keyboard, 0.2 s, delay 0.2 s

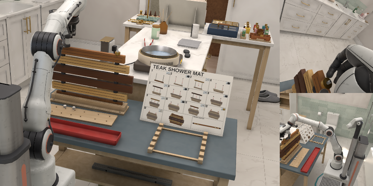R -360 546 1750, 0 100 1, -49 0 87, 17, tips 24 39 155, 24 94 157, 9 62 105, -14 57 94, -30 55 84. Base. Camera 856, 3 41 91, 100 -7 0

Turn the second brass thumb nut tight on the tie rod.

> x7 index 0 -1 0
